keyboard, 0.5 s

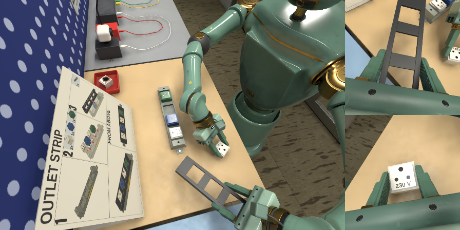R 184 583 234, 55 70 -45, -64 0 -77, 44. L 145 512 66, -57 67 47, 64 0 77, 57. Base. Camera 611, 1 84 54, 100 -1 0

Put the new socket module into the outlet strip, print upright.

R> r14 x10 L> x10
